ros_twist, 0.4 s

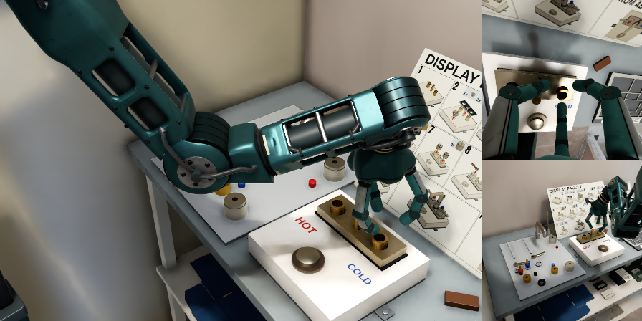R 448 -273 108, 8 -15 -98, -51 -86 9, 43, tips 0 -31 153, 26 15 153, -26 15 152. Base. Camera -131 -602 693, 52 61 -59, 74 -67 -4

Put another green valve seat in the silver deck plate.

twist: {linear: {x: 0.094, y: 0.048, z: 0.035}, angular: {x: -0.68, y: -0.17, z: 1.13}}
gripper: {position: 0.097}
thumb: {thumb_x: 0.000, thumb_y: -0.055, thumb_z: 0.001}
index: {index_x: 0.047, index_y: 0.026, index_z: 0.000}
middle: {middle_x: -0.047, middle_y: 0.027, middle_z: 0.000}
cmd_vel: {linear: {x: 0.000, y: 0.000}, angular: {z: 0.000}}
